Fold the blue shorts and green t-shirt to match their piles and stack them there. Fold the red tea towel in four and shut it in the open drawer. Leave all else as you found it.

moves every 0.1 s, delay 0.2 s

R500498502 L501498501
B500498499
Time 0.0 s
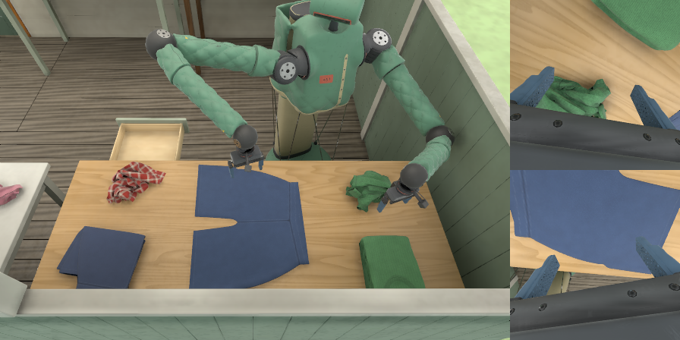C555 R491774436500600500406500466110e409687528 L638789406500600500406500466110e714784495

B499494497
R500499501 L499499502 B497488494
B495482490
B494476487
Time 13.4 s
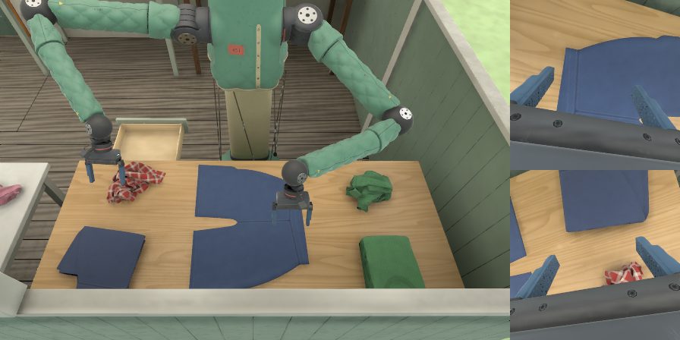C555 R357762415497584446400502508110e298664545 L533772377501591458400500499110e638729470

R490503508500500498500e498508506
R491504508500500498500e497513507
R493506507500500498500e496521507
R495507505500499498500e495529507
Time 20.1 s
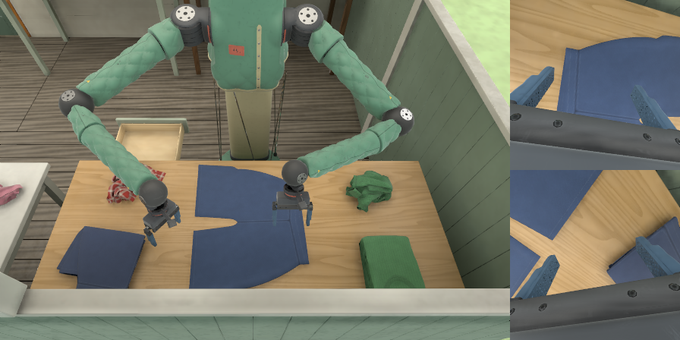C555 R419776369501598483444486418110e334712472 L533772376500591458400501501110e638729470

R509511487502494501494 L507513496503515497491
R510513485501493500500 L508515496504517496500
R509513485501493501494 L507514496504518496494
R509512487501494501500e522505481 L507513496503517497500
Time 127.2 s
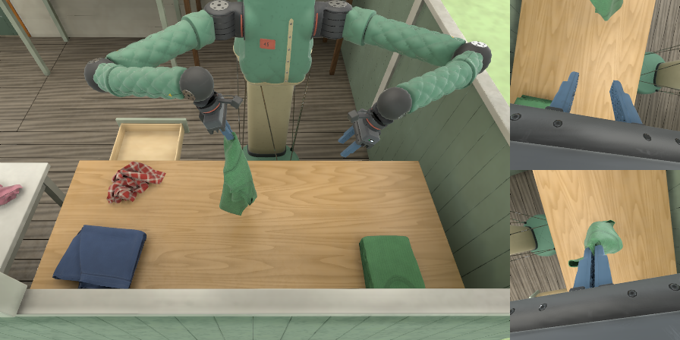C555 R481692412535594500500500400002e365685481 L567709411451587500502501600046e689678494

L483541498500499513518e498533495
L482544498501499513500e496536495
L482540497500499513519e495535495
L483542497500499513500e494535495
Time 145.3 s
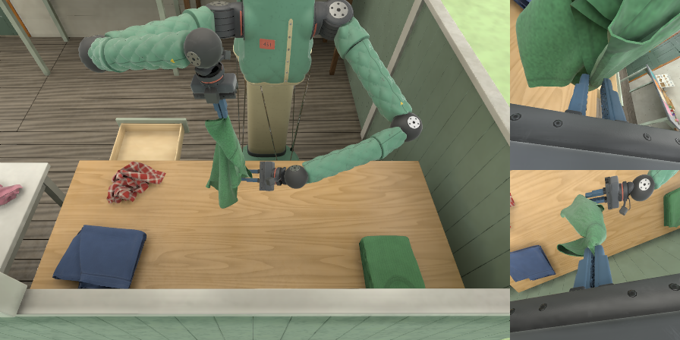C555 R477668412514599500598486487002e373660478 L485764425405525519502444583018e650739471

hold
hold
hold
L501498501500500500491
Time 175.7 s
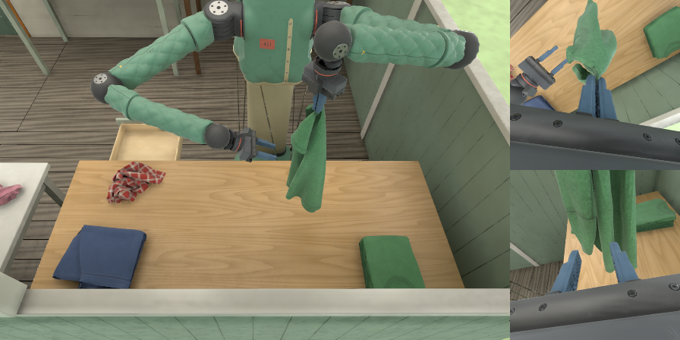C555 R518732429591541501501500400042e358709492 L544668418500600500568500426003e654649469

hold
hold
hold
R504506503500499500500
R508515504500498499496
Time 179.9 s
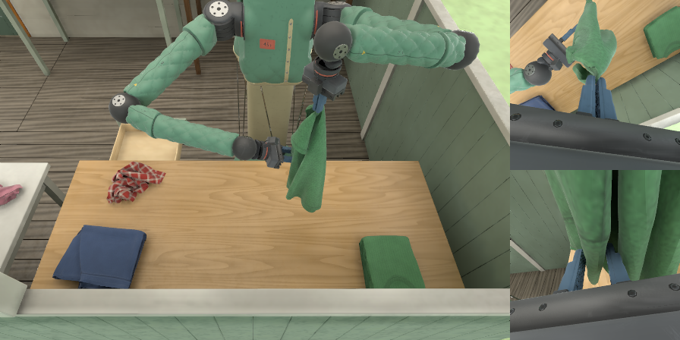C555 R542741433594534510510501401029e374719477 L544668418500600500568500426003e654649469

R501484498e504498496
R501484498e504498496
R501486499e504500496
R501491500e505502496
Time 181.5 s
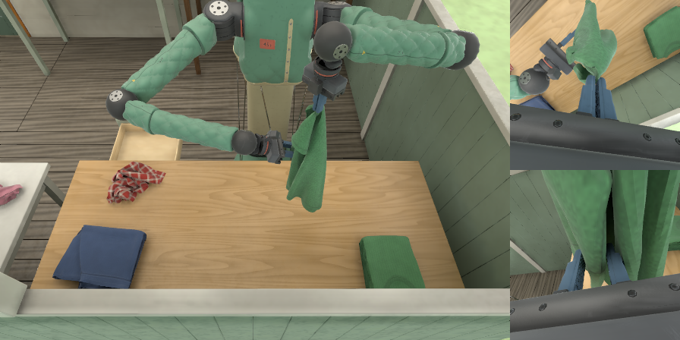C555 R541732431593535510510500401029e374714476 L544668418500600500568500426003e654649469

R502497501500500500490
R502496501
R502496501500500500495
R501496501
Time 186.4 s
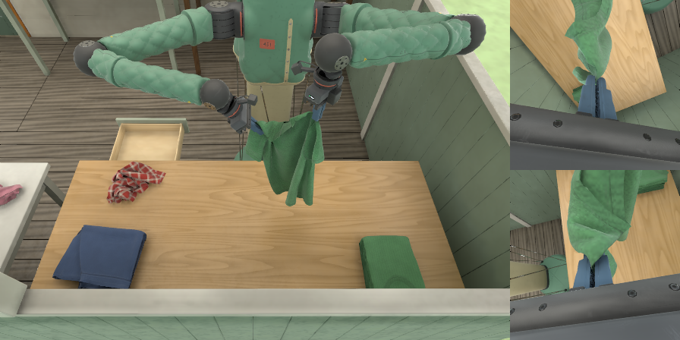C555 R504704429564577501501500400003e359673490 L544674415498600501562501578002e655639475

R486487490500500509500 L504503499501484503500
R486485489500500508500 L504503499501484503500e500503499
R487485489500500508500 L504503499501483502500
R488484488500500509500e511485491 L504502500500483502500
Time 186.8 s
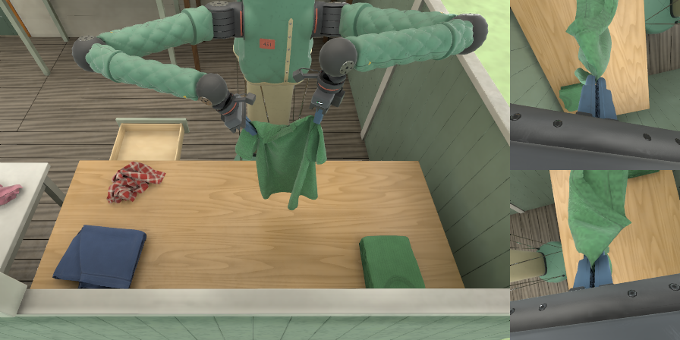C555 R498700424554584501501500400003e361668489 L546676414493600501541502591002e658640476

R488484488500500509500e513483490 L504503500500484503500
R489482488499500511500 L505503501501485503500
R489481488499500513500 L505503501502486504500
R489479488500501515500 L504503501501488504500
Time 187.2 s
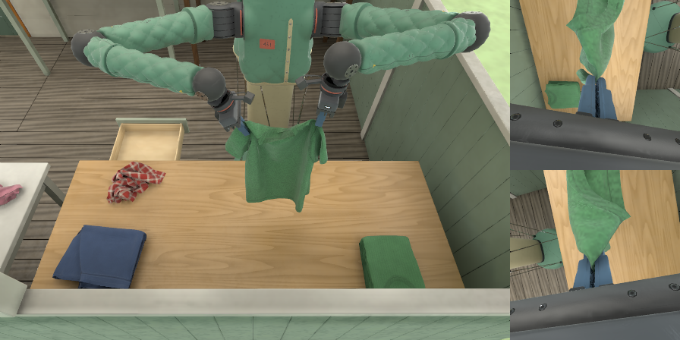C555 R492693418542591501502500400003e364660487 L547678413490599500518502598003e660640478

R489477488500501516500 L504504502501489504500
R491479490500500514500 L503503502501491504500
R495484494500500510500 L503502502501494503500e501506498
R497490498
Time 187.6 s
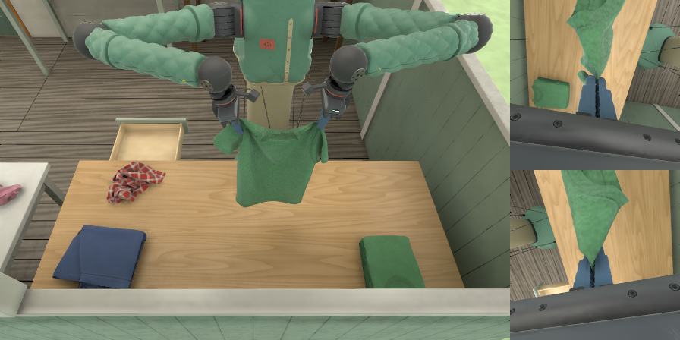C555 R487685413522598501501501400003e371651483 L548680413484599500502501600003e664642480

R499496500499500502500
L499498502500500500500
hold
hold
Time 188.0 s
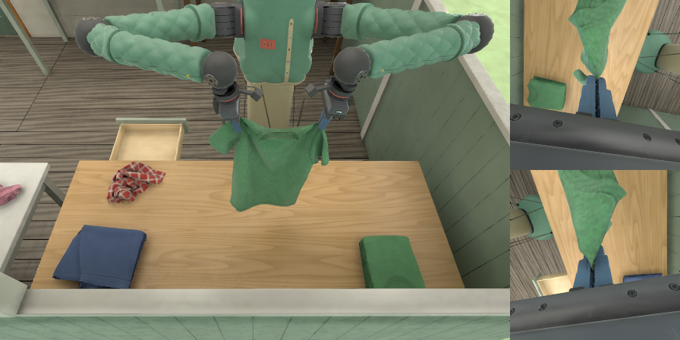C555 R486683412517599500501500400003e373648482 L548680413483599500499500600003e664642480

L501499501
L501499501
L501499501
hold
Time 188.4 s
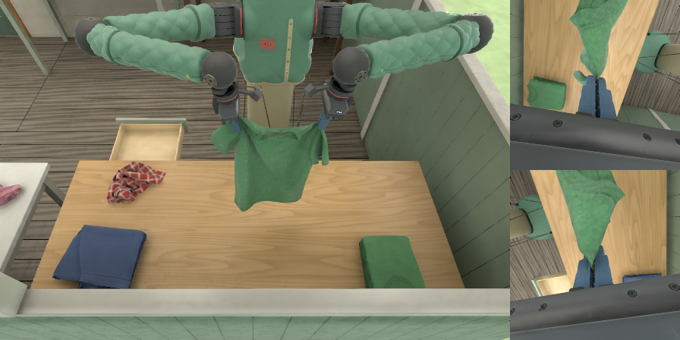C555 R486683412517599500501500400003e373648482 L548680413483599500499500600003e664642480

R500498502
hold
hold
hold
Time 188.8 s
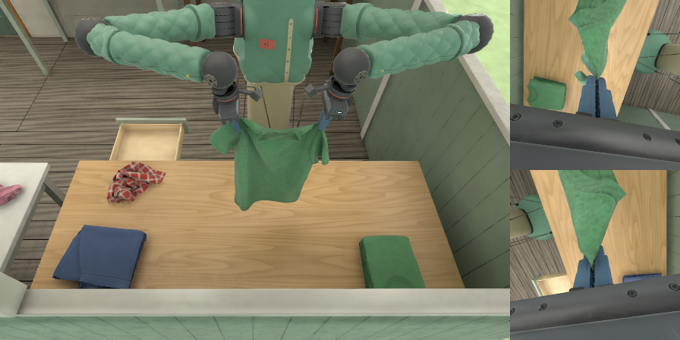C555 R486683412517599500501500400003e373648482 L548680413483599500499500600003e664642480

hold
hold
hold
hold
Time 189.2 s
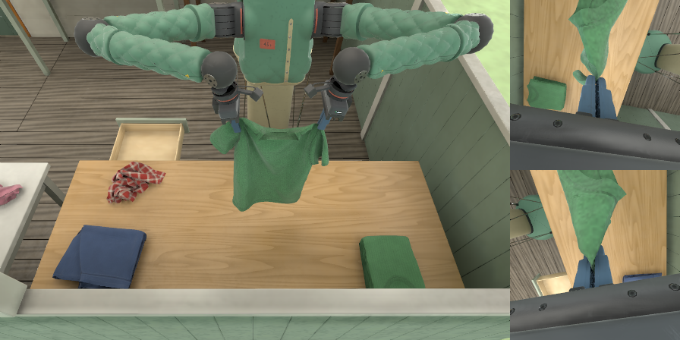C555 R486683412517599500501500400003e373648482 L548680413483599500499500600003e664642480

hold
hold
hold
hold
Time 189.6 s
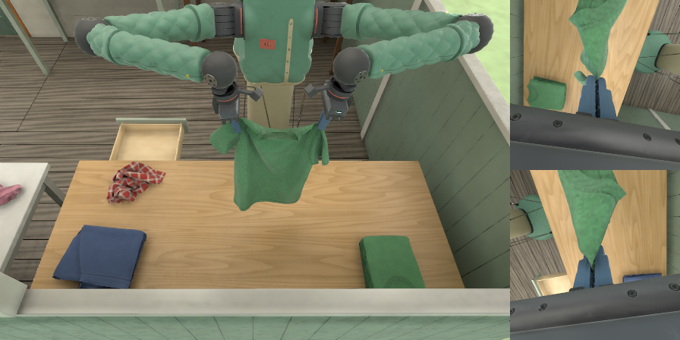C555 R486683412517599500501500400003e373648482 L548680413483599500499500600003e664642480

hold
hold
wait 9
R500499491499500501500e510499491 L501500491499499499500
R500500479497500502500e515498487 L501501479497499498500
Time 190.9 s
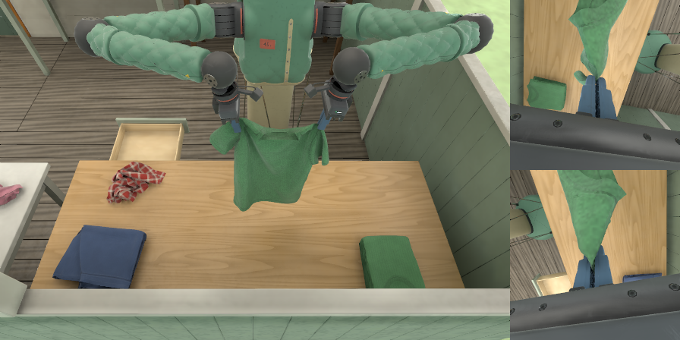C555 R486683412517599500501500400003e373648482 L548680413483599500499500600003e664642480

R500502467495500504500e520499482 L501503467495500496500
R500504459494501505500e524500479 L502504458494500495500
R500504455493501506500e526499479 L502505455493499494500
R500505456492501506500e527499479 L503505456492499494500
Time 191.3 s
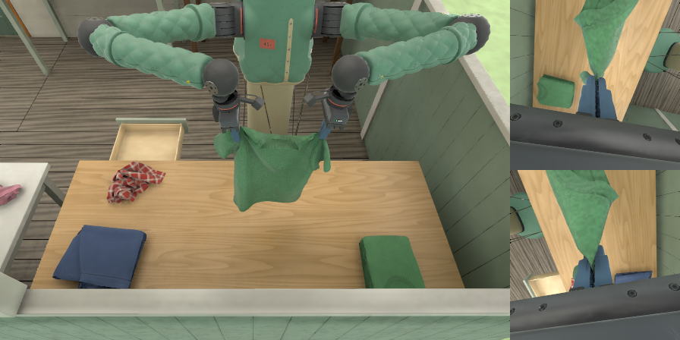C555 R486684398512599494501494400003e379647478 L549682399488599494499506600003e658641476

R500504458492501506500e526500480 L502505458492499494500
R499505460492500506500e526503479 L502505460492499495500
R499506462493500505500e525505480 L502505462493500495500
R500507462493501504500e525506481 L502506462493500494500
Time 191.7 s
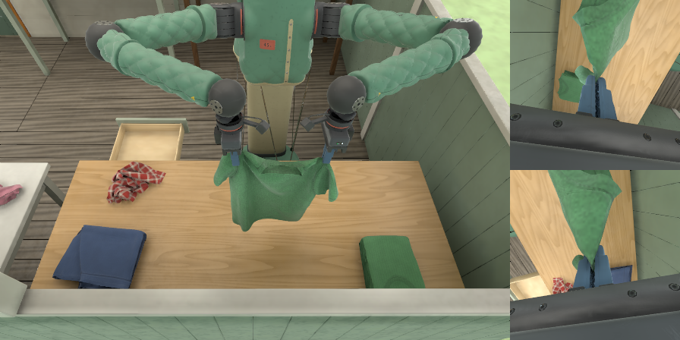C555 R486687379504599485501484401003e388645471 L549685380496599484498516599003e650641470

R501508462494501502500e526509480 L502508462494500494500
R500510462495500501500e525512480 L501510462495500495500
R500511461495500500500e525514480 L501512461495500496500
R501512462495500500500e526515480 L501512461495500495500
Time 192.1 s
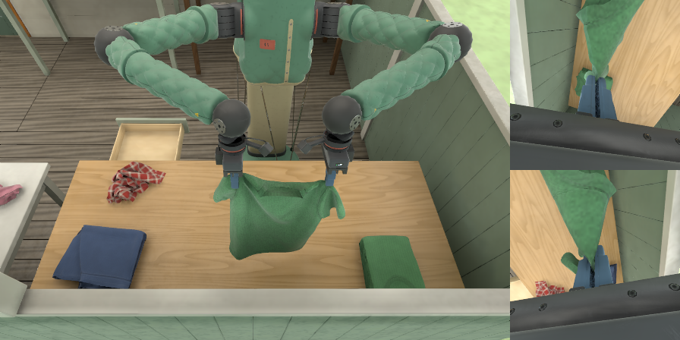C555 R485691362500597477501477403003e396647466 L550689363504597477500523597003e640642465

R501513463495500500500e527517479 L500513463495501495500
R501513465495500500500e527517480 L500513466495501495500
R501515468495500500500e526518481 L501514468494500495500
R501515472495500500500e524518483 L500515472494500495500
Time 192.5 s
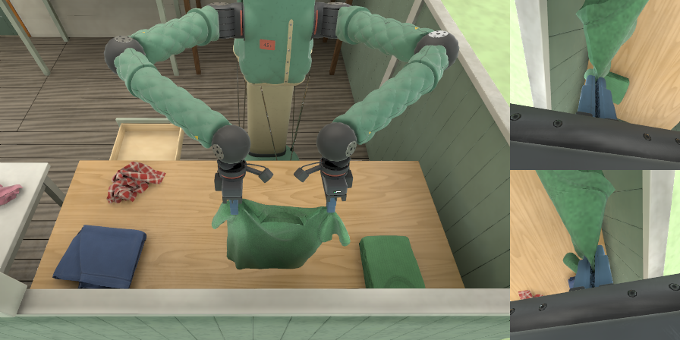C555 R486698346500596471501471404003e403651460 L550696347511595471503529596003e630645459

R501515477495500500500e521519485 L500515477495501495500
R501516483495500500500e518518487 L501515482495501495500
R502516489495500500500 L501515489496500496500
R501516494496500500500 L501516494497500497500
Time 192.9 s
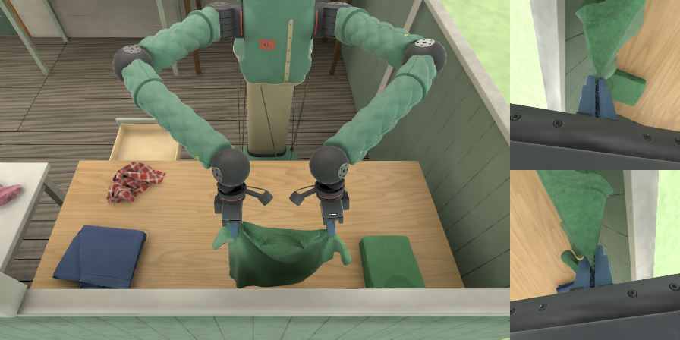C555 R486705335500594465501465406003e408656456 L550703335518592465506535594003e622648455

R501517497 L501517497497500497500
R501518498498500500500 L501519498e485517491
R502519499 L501520499498501498500e485515491
R501519500498500500500 L501519500498501498500
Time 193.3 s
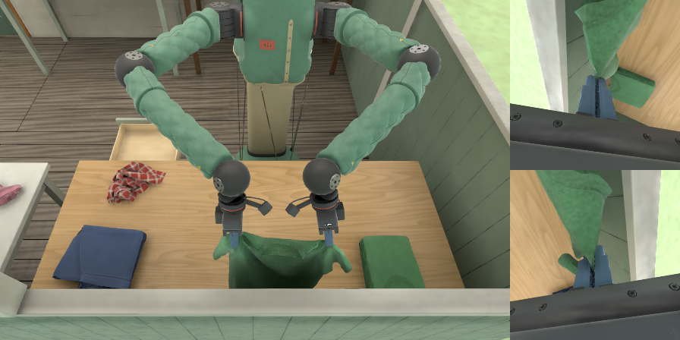C555 R486713332500592461501461408003e407660456 L550711333522590462507538592003e620651453

R502517502 L501517502498501498500
R501515506498500500500 L502516505
R501514516e499509499 L501514516499500499500
R500513529499500500500e491506503 L501512529498500500500
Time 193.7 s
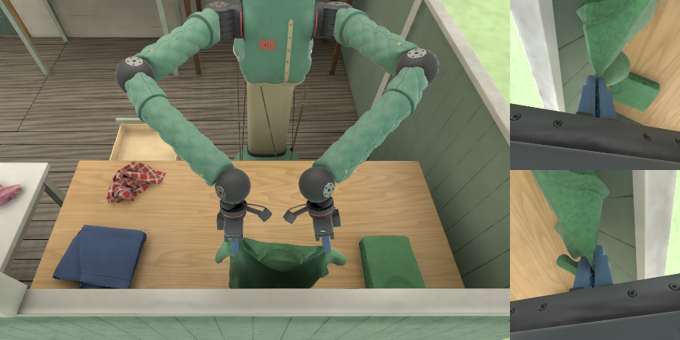C555 R486722332500591459501459409003e406664455 L550720333524588459510539591003e620654453

R501510541498500500500e484505507 L501511541498500500500
R501510547e481507509 L502510547
R501512548499500500500e482507509 L501513548499500500500
R501514544499500500500 L501515544499501500500
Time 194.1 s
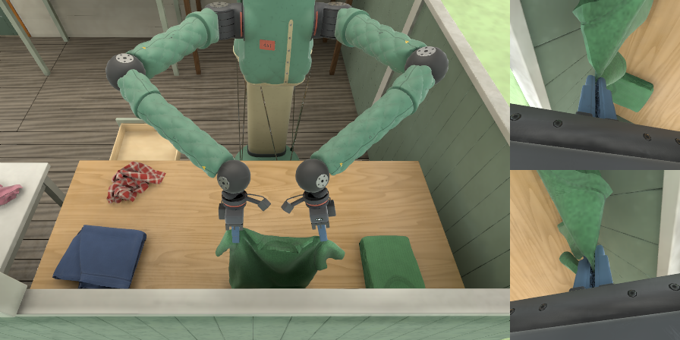C555 R486728348500590457501457410003e395663461 L550726348524587457510542590003e630652457

R501519541499500500500 L501519541499501500500e512506503
R501522540498500500500 L501521540498500500500e511506503
R501521539498500500500 L500521539498500500500e510509502
R501521540498500500500 L501522541498501500500e510511501
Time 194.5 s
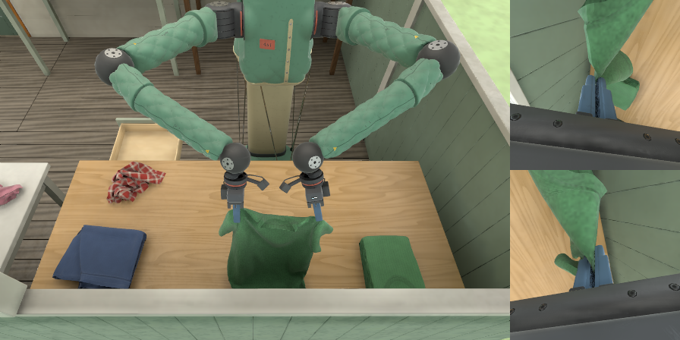C555 R485736365500589454501454411003e385665467 L550733366524586454511545589003e638651460

R501523541498499500500 L501523541498501500500e508512500
R501524541497500500500 L502525540498501500500e506513499
R501525538497500500500 L501526537498500501500e507515499
R501526536 L501526536498500501500e505516498
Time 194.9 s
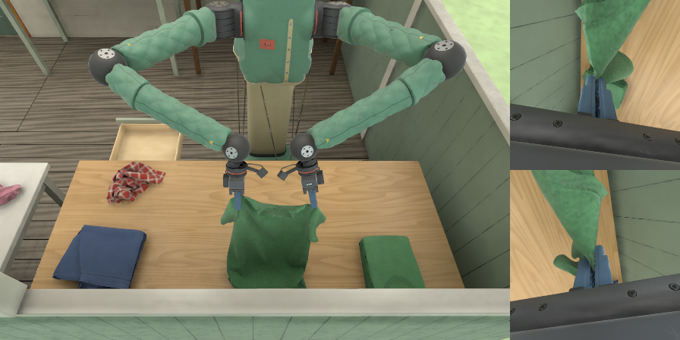C555 R485746382501587451501451413003e378669472 L550744383523584451512547587003e644654462

R501529535498500501500 L501529536497501501500e506518498
R501527533497500500500 L501528533497501502500e503519497
R502529534497500500500 L501529533498500502500
R501530534497500500500 L501531534498500502500
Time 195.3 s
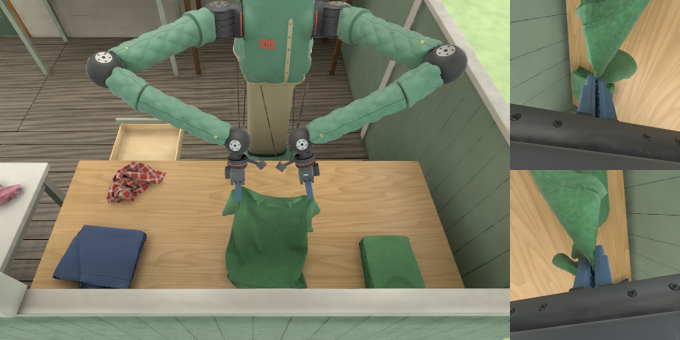C555 R485758397501585448501448415003e374675474 L549756397521582447512552585003e648659463

R501531532498500500500 L501532533497501502500
R501531531497500500500e499520499 L501532532497501502500
R501526525e501518498 L501526525
R501518518e501514498 L501518517499500501500
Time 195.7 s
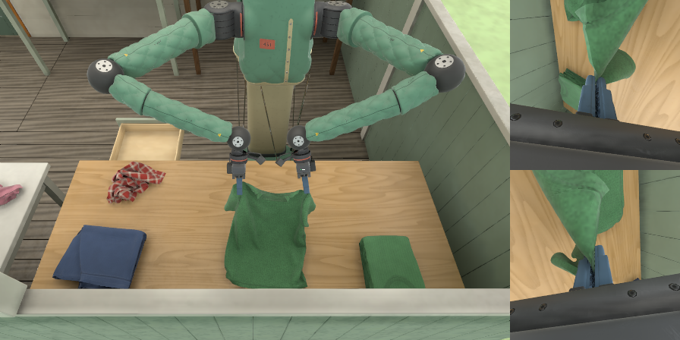C555 R485772410501583444501444417003e371683476 L549770411518581444511555583003e650668462

R501510510499500500500 L501510509
hold
R501499502 L501499502
hold
